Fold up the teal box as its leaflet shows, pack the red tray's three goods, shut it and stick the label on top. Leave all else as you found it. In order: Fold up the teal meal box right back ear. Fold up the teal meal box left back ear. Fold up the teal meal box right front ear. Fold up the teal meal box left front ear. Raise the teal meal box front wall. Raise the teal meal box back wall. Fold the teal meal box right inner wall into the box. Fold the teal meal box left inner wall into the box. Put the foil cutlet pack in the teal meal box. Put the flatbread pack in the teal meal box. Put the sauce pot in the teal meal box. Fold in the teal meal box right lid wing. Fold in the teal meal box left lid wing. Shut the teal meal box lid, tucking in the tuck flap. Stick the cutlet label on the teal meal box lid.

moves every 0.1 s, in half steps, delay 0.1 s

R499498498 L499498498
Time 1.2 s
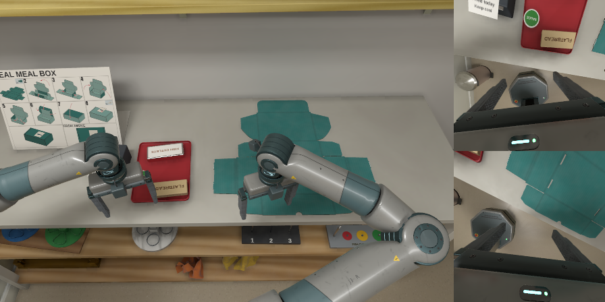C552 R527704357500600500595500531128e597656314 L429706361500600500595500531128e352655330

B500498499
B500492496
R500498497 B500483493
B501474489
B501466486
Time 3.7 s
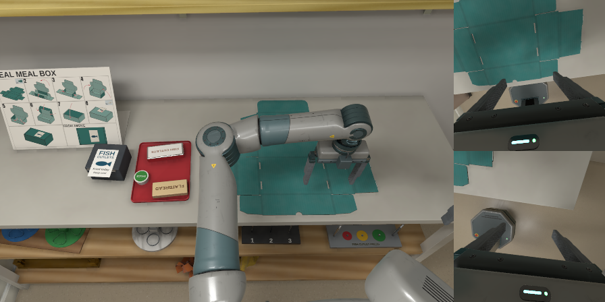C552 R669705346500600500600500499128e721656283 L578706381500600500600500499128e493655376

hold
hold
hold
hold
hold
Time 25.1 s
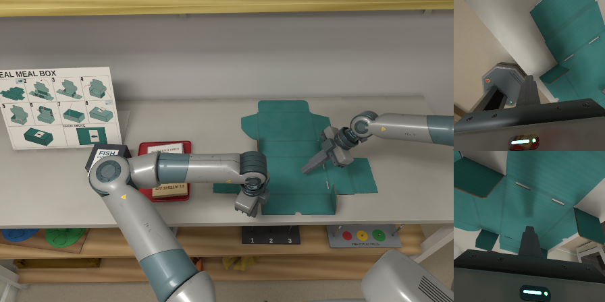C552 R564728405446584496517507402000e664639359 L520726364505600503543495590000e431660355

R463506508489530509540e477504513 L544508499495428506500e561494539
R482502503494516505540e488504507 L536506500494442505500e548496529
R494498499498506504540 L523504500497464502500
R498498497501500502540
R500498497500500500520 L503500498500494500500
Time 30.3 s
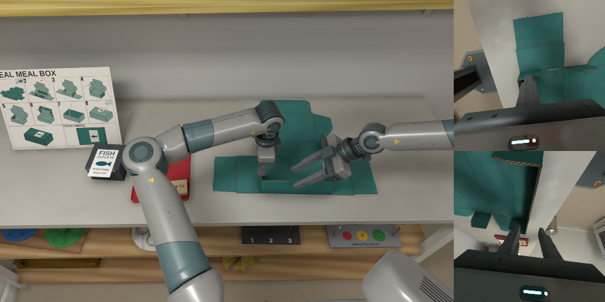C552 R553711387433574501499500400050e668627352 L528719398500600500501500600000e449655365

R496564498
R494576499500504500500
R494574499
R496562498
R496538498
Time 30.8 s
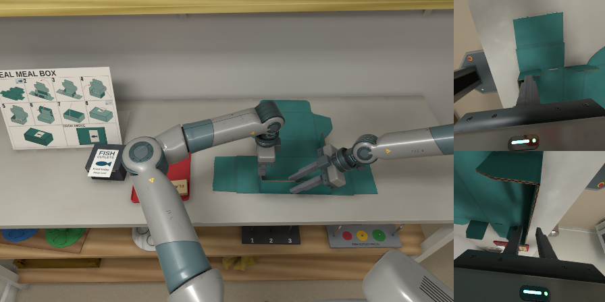C552 R552723388433574502497500400036e665630356 L528719398500600500501500600000e449655365

hold
R499506498
R499500498500500500484
hold
hold
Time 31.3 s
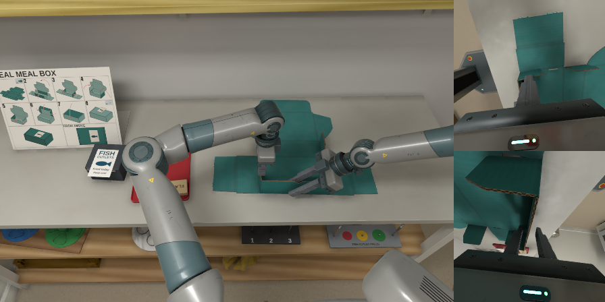C552 R552727388433574502497500400021e663632358 L528719398500600500501500600000e449655365

hold
R500498500500500500480
hold
R500500497 L497504500
R499506496 L499488508
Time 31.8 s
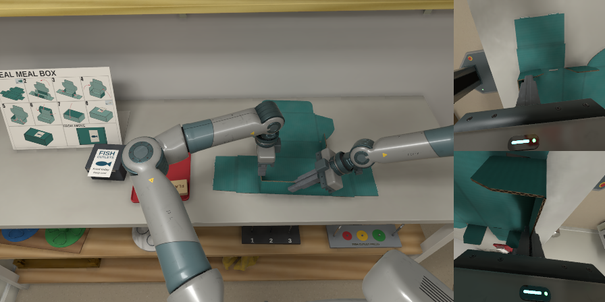C552 R552727388433574502496500400003e663632358 L528718397500600500501500600000e449655365

R499512496 L499468521
R499512496502498499500 L501458550
L502456577502502499540
L502470600500502500540
L501482616500502500540
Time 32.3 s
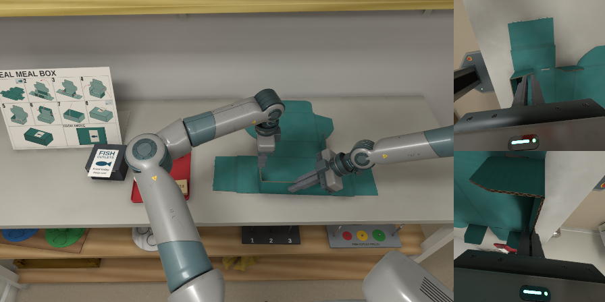C552 R552727388433574504495501400003e663631357 L528713406500600499502501600025e452653366

L502490620501500502540
L502494620503500500540
L501502618503500500526
L499514610503502500500
L498548580
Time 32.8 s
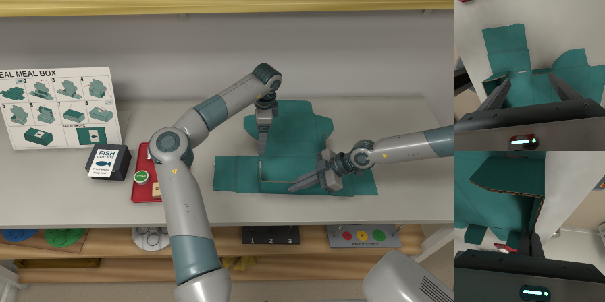C552 R552727388433574504495501400003e663631357 L528711430500600499502501600104e465653371

L499578544
L498590517
L500578503
L499550493
L501524482
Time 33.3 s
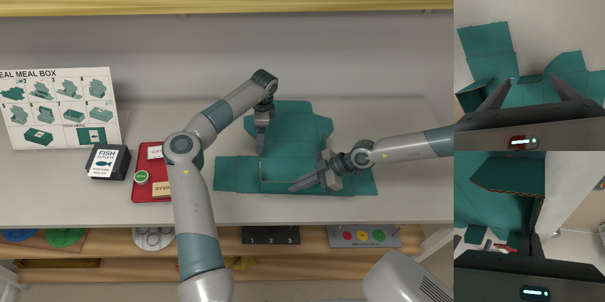C552 R552727388433574503496501400003e663631357 L528725437500600499503501600104e472661374

L498506471
L497498464
L498492461
L499484463
L499476460e482484493
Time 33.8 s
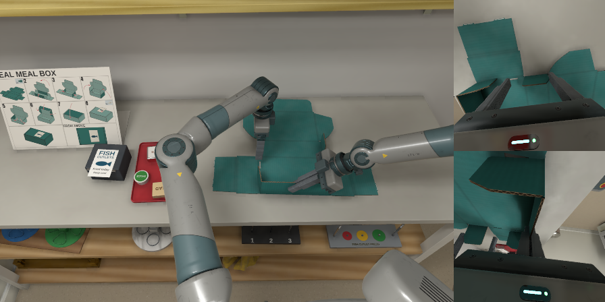C552 R552727388433574503497500400003e663631357 L528726432500600501503499600105e467662373

R500512500 L499470460497502500495e484476492
L499464456e485480494
L498466451496502501491e484482492
L498472446
L499480443494500499495
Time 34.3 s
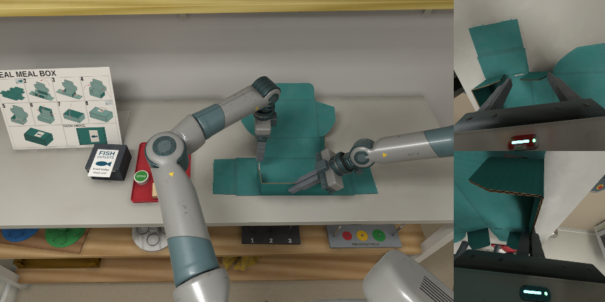C552 R552727387433575501498500400003e664633358 L528719426500600503504497600098e462658371

L499490440
L498496438494500499494
L498508438
L498516441493500501491
L498522451
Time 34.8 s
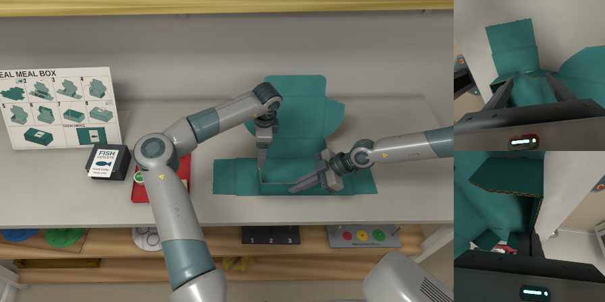C552 R552727387433574501498500400003e664633358 L528716415501600503504497600081e456655368

L499526463
L499528473
L500530480
L499528488
hold
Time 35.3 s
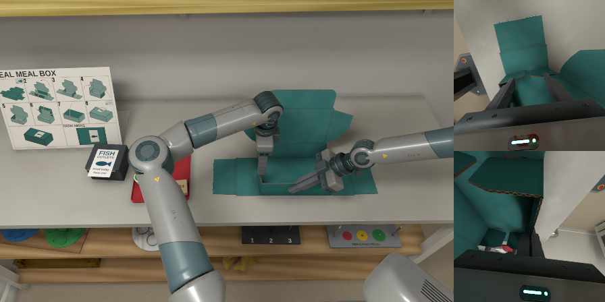C552 R552727387433574502498500400003e664633358 L528718408500600502503498600079e453656367

L499524498
hold
hold
R498500501500500500500
hold
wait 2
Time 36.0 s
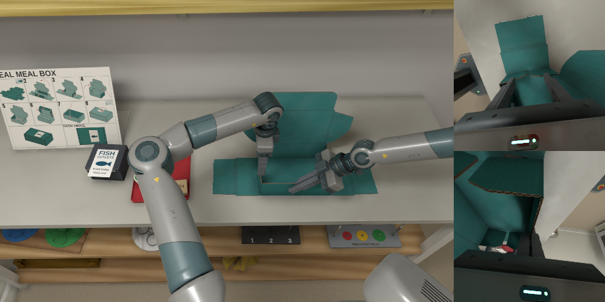C552 R552727387433574501498501400003e664633358 L528718408500600502503498600079e453656367

R500500500
hold
hold
hold
R500500500500500500500
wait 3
R500500500500500500527 L500526500
L500528497
hold
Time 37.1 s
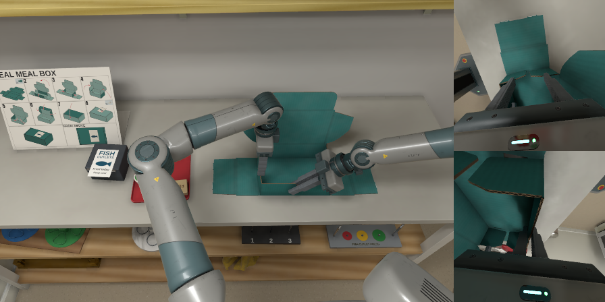C552 R552727387433574502499501400026e664633358 L528718408500600502503498600079e453656367

R501498502
R512484503497504500500
R528466506
R546436504
R562416502500500500500
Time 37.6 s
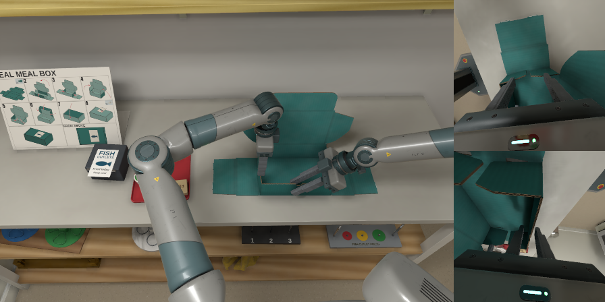C552 R554724387433575502497500400030e665632356 L528718407500600502503498600079e453656367

R581416503505488496500
R593430506510472490500
R607460514517452482500e556520467
R615482517522438476500
R620498521525428470500
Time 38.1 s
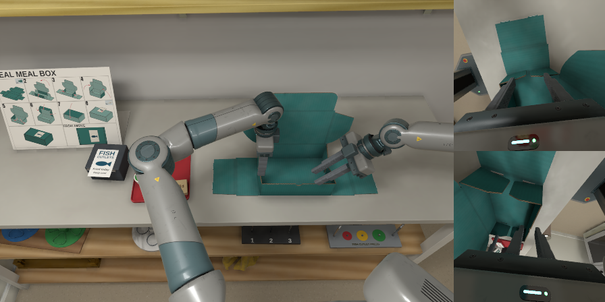C552 R572711388438578497513506401030e680632346 L528718407500600502503498600079e453656367

R621504523527426469500
R622506524528424468500e503508500
R622508527527424469500e498502501
R620516531528422468500e495500504
R618524535528422468470e495502506
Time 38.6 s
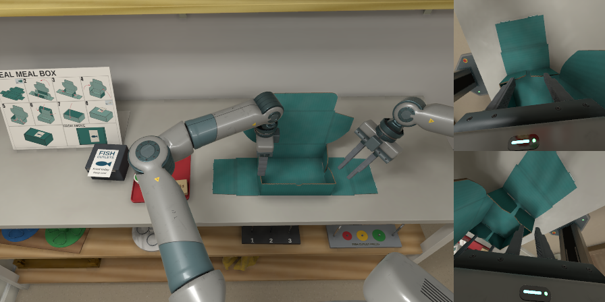C552 R596711393460590486562516423030e683635344 L528718407500600502503498600079e453656367

R613534539528422468500e495504506
R612538540528424468500e498504504
R610540541528424468500e501506502
R609540542528426468500e508508497
R599550537524434472500e514516495
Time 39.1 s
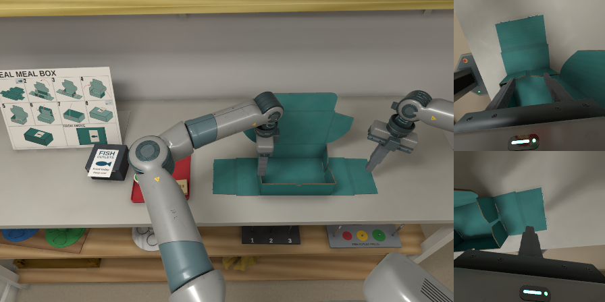C552 R619718400486599491594510469000e684635344 L528718407500600502503498600079e453656367

R586562529520446477500e518524494
R565570518513464485500
R543566510
R521546504
hold
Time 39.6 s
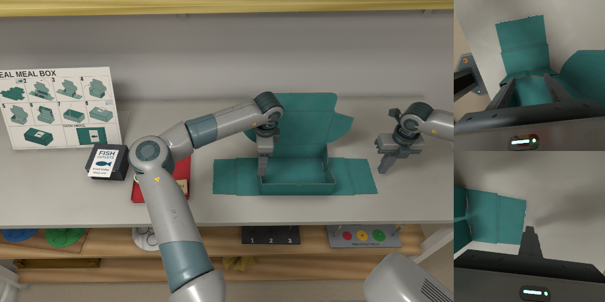C552 R634730405500600500600500499000e687640343 L528718407500600502503498600079e453656367

hold
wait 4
R497500502
hold
hold
hold
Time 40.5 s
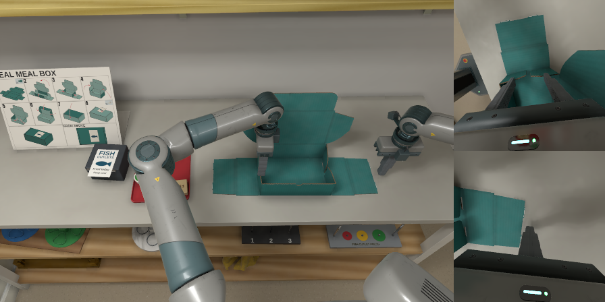C552 R634732405500600500600500499000e688642343 L528718407500600502503498600079e453656367

R494524502
R491542502
R486544501
R484526502
R481510502
R478504502
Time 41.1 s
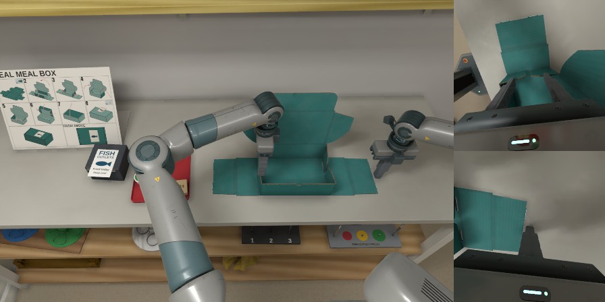C552 R633737406500600500600500499000e687644345 L528718407500600501503499600079e453656367

R480504500
R484500499
R490494500
R490486500500500503500
R490478500500500513500e511496489
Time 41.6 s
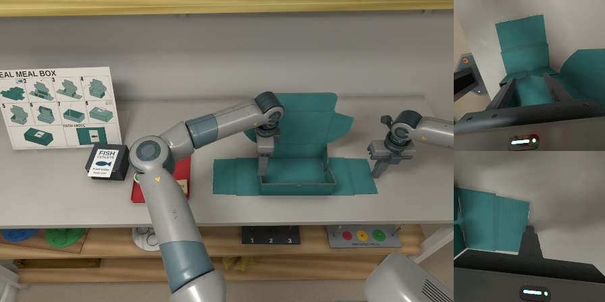C552 R631737406501600500600499499000e685644347 L528718407500600501503499600079e453656367

R487474500500500523500
R487472500500500533500
R484470499501500540500
R482468499500500543500
R478468502501500544500
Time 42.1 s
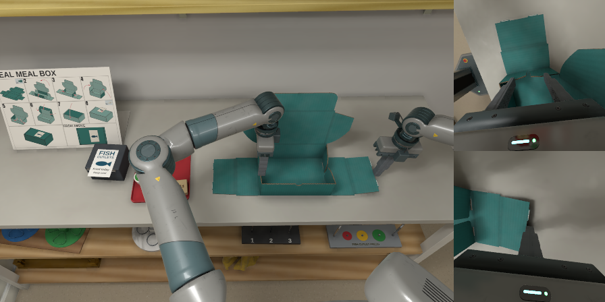C552 R631733406487599500599513499000e691645342 L528718407500600501503499600079e453656367

R474468502500500543500
R468466502501500540500 L497528500497500500500
R456466501500500530500
R443468501
R433474501499500496500e466472531
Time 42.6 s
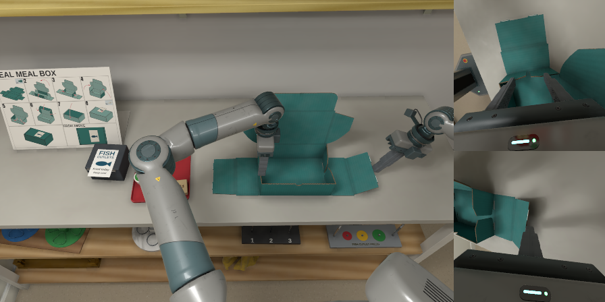C552 R627726406461592500592539499000e698652335 L528718407500600502503498600079e453656367

R434478500499500476500e441446548
R440482501499500460500e420428560
R444484500500500454500e408426564
R444474503500500452500e395420564
R443458501500500454500
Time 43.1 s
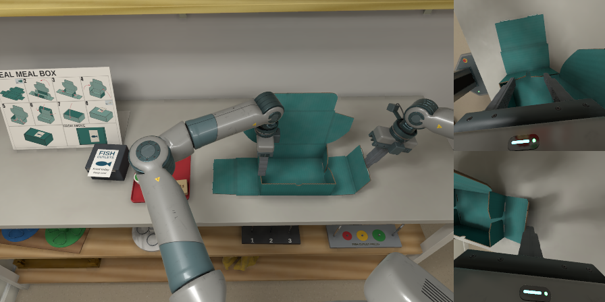C552 R615722406475597500597525499000e688642344 L528718407500600502503498600079e453656367

R443448501501500462500
R446448502501500472517
R446456502
R446466502499500493525
R443478501
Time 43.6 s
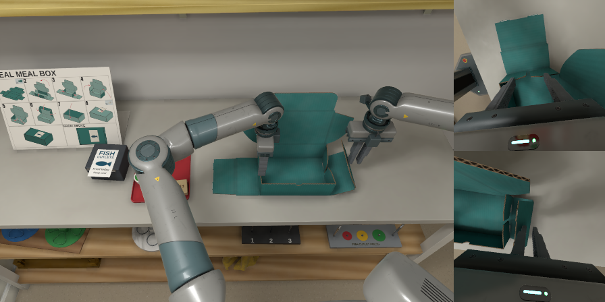C552 R605714406499600500600501499017e669629353 L528718408500600502503498600079e453656367

R440490501500500500517e452488520
R440502501
R442512500500500500535
R444522500
R448532502503500500500
